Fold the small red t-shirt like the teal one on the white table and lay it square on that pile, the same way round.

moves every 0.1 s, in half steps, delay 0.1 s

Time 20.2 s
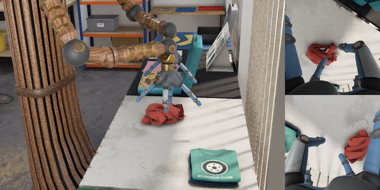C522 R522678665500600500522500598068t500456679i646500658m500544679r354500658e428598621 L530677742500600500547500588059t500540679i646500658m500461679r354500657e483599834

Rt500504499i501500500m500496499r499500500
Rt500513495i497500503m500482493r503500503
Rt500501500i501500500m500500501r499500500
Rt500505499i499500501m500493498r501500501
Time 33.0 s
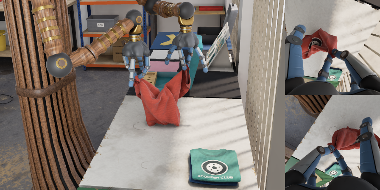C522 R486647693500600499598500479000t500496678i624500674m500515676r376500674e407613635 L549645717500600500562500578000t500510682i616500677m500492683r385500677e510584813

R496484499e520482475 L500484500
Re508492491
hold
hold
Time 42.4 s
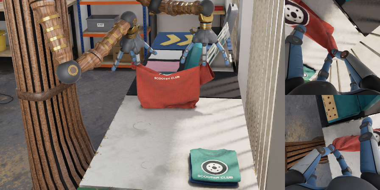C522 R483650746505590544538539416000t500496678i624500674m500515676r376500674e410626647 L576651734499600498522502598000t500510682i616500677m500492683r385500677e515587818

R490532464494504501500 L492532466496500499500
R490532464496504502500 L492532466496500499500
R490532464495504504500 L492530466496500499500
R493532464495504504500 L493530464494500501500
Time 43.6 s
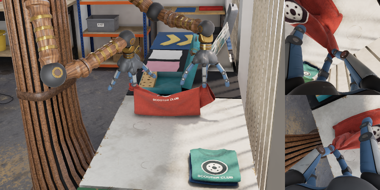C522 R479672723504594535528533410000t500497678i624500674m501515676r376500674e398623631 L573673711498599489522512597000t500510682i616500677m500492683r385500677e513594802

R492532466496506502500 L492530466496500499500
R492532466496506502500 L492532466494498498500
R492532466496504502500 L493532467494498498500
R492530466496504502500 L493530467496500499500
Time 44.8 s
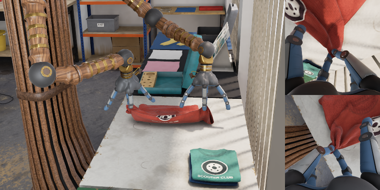C522 R476694700503597524518523404000t500497678i624500674m501515676r376500674e390618620 L570694687497597477521524595000t500509681i616500677m501492683r385500677e510598782

R492528466492504502500 L495526465493500500500e498496460
R492528466492504502500 L492528466493500500500
R491528463494504501500 L493528467493500500500
R492526461494502501500 L493526464493500500500
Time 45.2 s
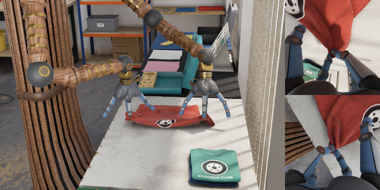C522 R474700692502598519514519403000t500497678i624500674m501515676r376500674e388617618 L569701679496596472521528593000t500509681i616500677m501492683r385500677e509598774

R492524461494502501500 L492522461494498498500
R492520461494502501500 L491518460496498499500
R491516460494500501500 L491516460496500499500
R493514467e501488484 L492510468496500499500
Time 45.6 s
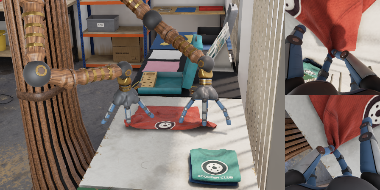C522 R473706683502599516513515402000t500497678i624500674m501515676r376500674e386615615 L568706670495595468521532592000t500509681i616500677m501492683r385500677e507597763

R497510476497500501500 L493508478
R497504491 L497502491498500499500
L497498501498500499500
R499498502
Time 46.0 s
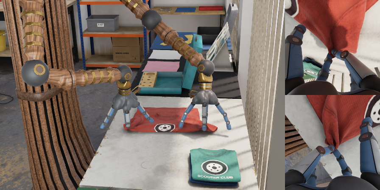C522 R472708678501599514513514402000t500497678i624500674m501515676r376500674e386614613 L567708665496594467521533592000t500509681i616500677m501492683r385500677e507596759

hold
R499498502 L498498503
hold
R501498503
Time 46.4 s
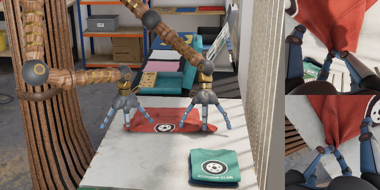C522 R473708678501599514513514402000t500497678i624500674m501515676r376500674e386614613 L567708665496594466521534592000t500509681i616500677m501492683r385500677e507596759

hold
hold
hold
hold
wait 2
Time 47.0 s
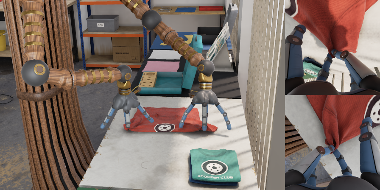C522 R473707678501599514513514402000t500497678i624500674m501515676r376500674e386614613 L567708665496594466521534592000t500508681i616500677m501492683r385500677e507596759

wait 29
R499502502t500529477m499464472 L497500501t500464473m499554456r499500500
Rt500517485m499474482 L497502501t500477482i508500496m499539472r491500496
R497502501t500492497i512500492m499496496r487500491 L497504501t500501494i517500491m499508490r480500489
R496504499t500478501i518500487m499513503r479500484 L497504501t500518499i522500487m499481497r477500486
Rt500478502i518500487m499518505 L497502501t500522501i519500488m499475498r480500487
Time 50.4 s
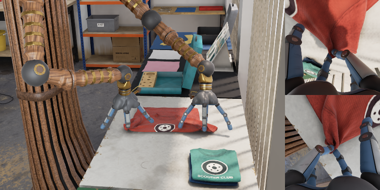C522 R473708678501599514513514402001t500491677i628500672m500512673r372500672e386614613 L567709665496594466521534592000t500510678i627500672m501492681r372500671e506596757

R497502501t500479502i510500492m500519506r487500490 L498502503t500523501i514500490m499472498r486500489
R497502501t500491500i505500496m500509502 L498504503t500509500i509500492m500487500
R497504501t500497500i506500495m500502501r492500493 L496502502t500501499m500497499
Rt500501500r495500496 L496500502t500497500m500502501
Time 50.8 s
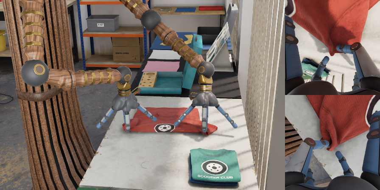C522 R472709678501599514513514402042t500469678i641500662m500530679r358500661e386614613 L567710664496594466521534592045t500533679i643500660m500468678r356500658e506595755

hold
hold
hold
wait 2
L497496505
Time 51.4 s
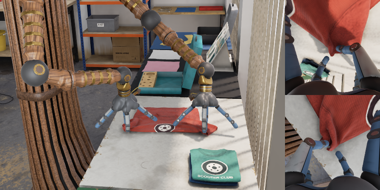C522 R472709678501599514513514402040t500470679i644500659m500530679r354500658e386614613 L567711664496594466521534592040t500530679i646500658m500470679r354500657e506595755

L496494507
hold
hold
hold
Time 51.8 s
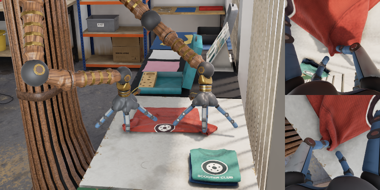C522 R472709678501599514513514402040t500470679i644500659m500530679r354500658e386614613 L567710665496594466521534592040t500530679i646500658m500470679r354500657e506596756

R499484502498500499500 L498484503502500501500
R497468501497500501500 L497468505504500501500
R496452502494500501500 L498450506508500498500
R497442505493498500500 L497440508511500498500
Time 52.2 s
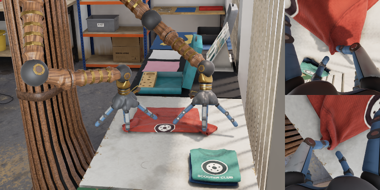C522 R472705677501599513513512402040t500470679i644500659m500530679r354500658e386613612 L567706665496595469521532593040t500530679i646500658m500470679r354500657e508596760

R499444512493494500500 L497442512511502498500e524482518
R502456518494488501500 L497452519511504498500
R508468527494478501500 L495464528511506498500
R513478531496472499500 L494476534510508499500
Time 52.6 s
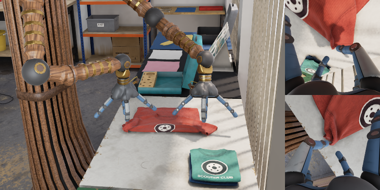C522 R472694680501600508520508402040t500470679i644500659m500530679r354500658e391612611 L567695668498597477523523595040t500530679i646500658m500470679r354500657e512594767

R515482534496470499500 L493480539510508499500
R515482534496470499500e557492502 L493480539511508498500
R513482535496470499500 L493480539513508499500
R514482533497470498500 L493478539513508499500
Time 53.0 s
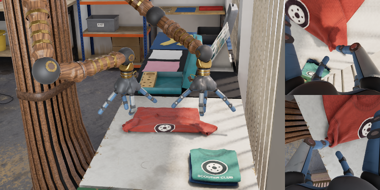C522 R476690687500600505542504409040t500470679i644500659m500530679r354500658e402611612 L566691676498599485529515595040t500530679i646500658m500470679r354500657e513593773

R514482533498470499500 L492478538511508498500
R515482532497470501500 L493480536511506498500
R514482533496470499500 L493480536513506499500
R514482533497470498500 L493480536511508498500
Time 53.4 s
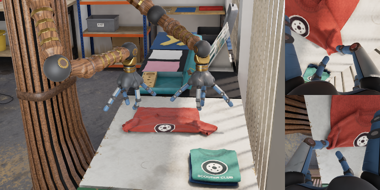C522 R479686694499600502562502421040t500470679i644500659m500530679r354500658e413609614 L564687684499600494534506594040t500530679i646500658m500470679r354500657e514593778

R509486526498476499500 L494482530508506498500
R507490519498484499500 L494488523508504498500
R503494509498492499500
L496498502
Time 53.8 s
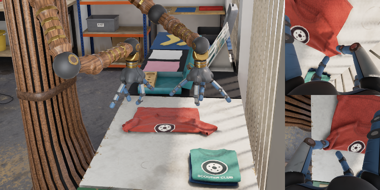C522 R481684699500600500573500432040t500470679i644500659m500530679r354500658e419608616 L563684690500600500538500592040t500530679i646500658m500470679r354500657e515592781

L497498501
hold
hold
hold
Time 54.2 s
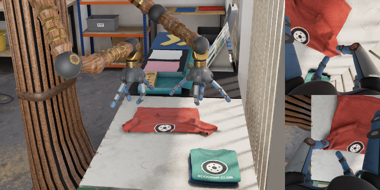C522 R481684699500600500574500432040t500470679i644500659m500530679r354500658e419608616 L563684690500600500538500593040t500530679i646500658m500470679r354500657e515592781

L497500501
L498500499
hold
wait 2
R503508507t500501500m500497499 L493508507500498500500t500498499m500504498
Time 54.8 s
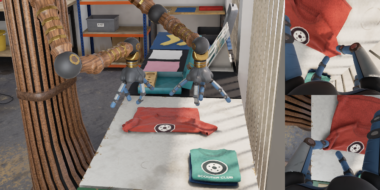C522 R481684699500600500574500432040t500470679i644500659m500530679r354500658e419608616 L563684690500600500538500592040t500530679i646500658m500470679r354500657e515592781

R509520511500502500500t500506497i499500500m500489495r503500503 L488518514500496500500t500492496i496500504m500513494r502500502e497504505
R515532517500504500500t500501500i501500498m500496499r501500500 L485530522500492500500t500497499i500500501m500504498r500500501
R520538521500506500500t500506497i499500500m500490495r503500503e517512528 L484538528500488500500t500492497i495500504m500512495r503500503
R520542523500506500500t500510496i498500502m500486493r506500505e518512531 L480544530500488500500t500487494i494500505m500518491r507500506
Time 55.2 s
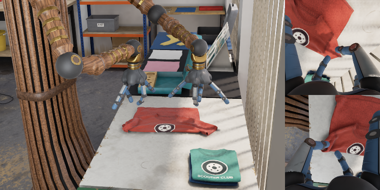C522 R484689701499600500572501431030t500473677i641500662m500523677r356500660e421610620 L561689693500600500534500594028t500525677i645500659m500478675r354500658e513595784

R520544523501506498500t500499501i506500495m500505502r495500496e515514532 L477544530500488500500t500485492i491500507m500520488
R520544523499506497500t500495503r495500496 L477544530500488500500t500508504i503500497m500488506r497500497
R520544521499506497500i505500496r495500496 L479544527500488500500i507500494
R516546516i503500497r497500497 L487546520500492500500i510500492
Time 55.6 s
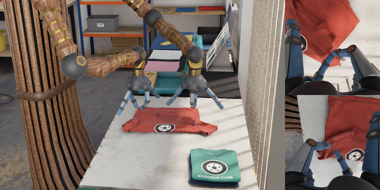C522 R489699706499600500569500427031t500474678i644500659m500525677r356500660e424614628 L557699699500600500525500597013t500519674i634500668m500486672r358500661e508601788

R509548508501502498500 L489548512500496500500
R503540502r498500498 L494540506t500500499i505500496
R497530501r496500496 L494530501t500499499i505500496
R497520501 L498520499t500501500i505500496
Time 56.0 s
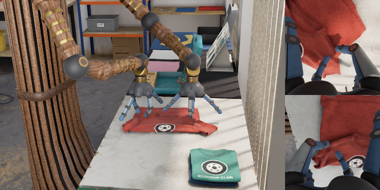C522 R491709708499600500568500426035t500472679i646500658m500527678r357500660e424616632 L555709702499600500522500598034t500527678i641500662m500473679r354500657e505604786

R498514499e506498502 L498512499i505500496
R498510499 L497508501
R498508499r497500497 L497506501
R497504501 L499504502
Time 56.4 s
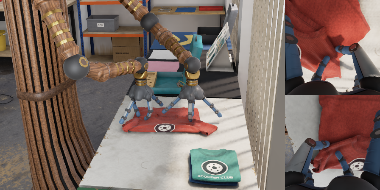C522 R491712708500600500568500426035t500472679i646500657m500527678r357500660e424616633 L555713702499600500522500598036t500528679i645500659m500472679r354500657e504604785

Li502500498
R497500501r495500496
hold
Rr496500497 Li503500497
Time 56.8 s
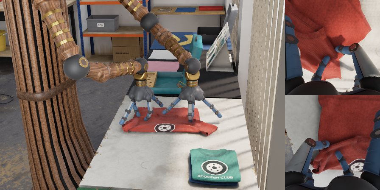C522 R491713708500600500568500426035t500472679i646500657m500527679r356500659e424616633 L555713702499600500522500598036t500528679i644500660m500472679r354500657e504604785

Rr499500499
hold
hold
R498498499
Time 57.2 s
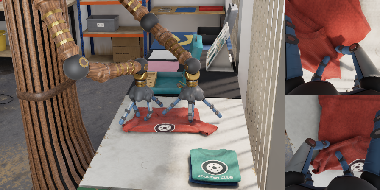C522 R491713708500600500568500426035t500472679i646500657m500527679r355500659e424616633 L555713702499600500522500598036t500528679i644500660m500472679r354500657e504604785

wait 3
Rt500505500m500496500 L497500501t500496500i502500498m500505500
R498500499
Rm500496500 L497500501t500495500m500505500
R497500501t500505500m500495500 Lt500495500m500505500
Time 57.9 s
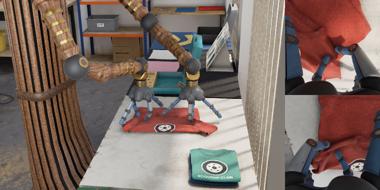C522 R491713708500600500568500426028t500477679i646500657m500525679r356500659e424616633 L555713702499600500522500598029t500524679i643500661m500476679r354500657e504604784

Rm500495500 Lt500496500m500505500
Rt500505500m500495500 Lt500495500m500505500
Rt500505500m500495500 Lt500495500m500506500
Rt500505500m500495500 Lt500495500m500506500
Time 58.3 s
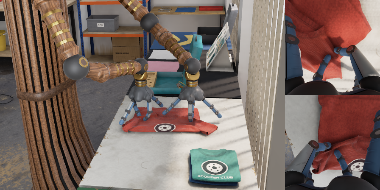C522 R491713708500600500568500426019t500482679i646500657m500520679r356500659e424616633 L555713702499600500522500598019t500519679i642500661m500481679r354500657e504604784

Rt500505500m500494500 Lt500495500m500506499
Rt500505500m500494499 Lt500495500m500506499
Rt500505500m500493499 Lt500495500m500506499
Rt500505500m500494499 Lt500495500m500505500
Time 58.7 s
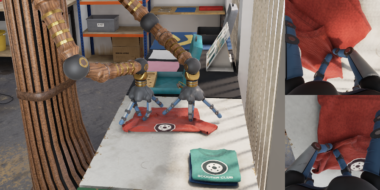C522 R491713708500600500568500426007t500488679i646500657m500515679r356500659e424616633 L555713702499600500522500598006t500513679i642500661m500487679r354500657e504604784

Rt500505500m500494500 Lt500495500m500505500
Rt500505500m500494500 Lt500495500m500506500
Rt500506500m500492500 Lt500494500m500508501
Rt500508500 Lt500492500m500505500
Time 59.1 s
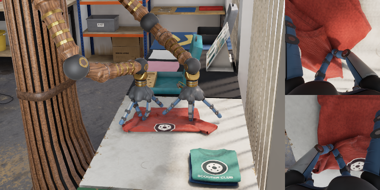C522 R491713708500600500568500426001t500491681i646500657m500511682r356500659e424616633 L555713702500600500522500598000t500510681i642500661m500490682r354500657e504604785

Rt500517490i496500503m500477486r501500500 Lt500488495m500514492r501500501
Rt500530479i493500506m500458471r504500503 Lt500474484i499500500m500535479r504500504
Rt500539471i492500506m500445457r507500506 Lt500462473i496500503m500551461r507500506
Rt500539472i492500506r507500505 Lt500460471i493500505m500555456r508500506
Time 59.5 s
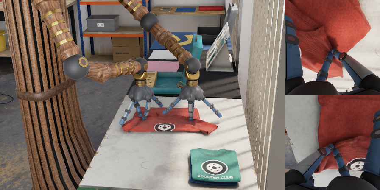C522 R491713708500600500568500426000t500491682i642500661m500510682r362500664e424616633 L555713702500600500522500598000t500510683i640500663m500492683r356500659e504604785

Ri492500506r505500504 Li494500504r508500506
R496496499i492500505m500448457r505500503 L497496501i496500503r508500506
R495490497i492500505r507500504 L497490498r508500505
R496482495i492500505r505500503 L497482493i501500499r508500505
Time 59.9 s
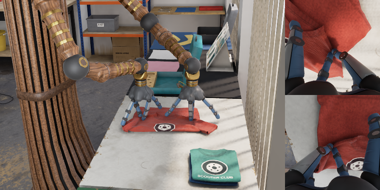C522 R491712708500600500568500426000t500490683i632500668m500508683r369500669e424616632 L555712702499600500522500598000t500510683i628500672m500493683r366500667e504604785

R496476492i492500505r507500504 L497474491r508500505
R496472492i492500504r507500504 L497472491r508500505e511488498
R496472492i492500504 L497472491r509500505e512486496
R496472492i493500504r505500502 L497470491r509500504e511488495
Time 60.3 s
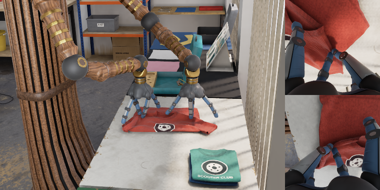C522 R490707706500600500568500426000t500490683i622500673m500508683r377500674e423615629 L555707700500600500522500598000t500510683i625500674m500493683r375500673e506603786

R496474492i495500503r504500502 L495472489r508500504
R496478495i496500502r503500501 L497478493i505500497
R498484496r504500502 L496482495
R498490499r503500501
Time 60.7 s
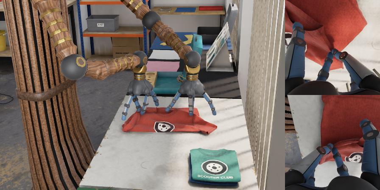C522 R490702705500600500568500426000t500490683i616500677m500508683r382500676e422614627 L555702698500600500522500598000t500510683i625500673m500493683r384500677e507602786

Rr503500501
L499498502
hold
hold
hold
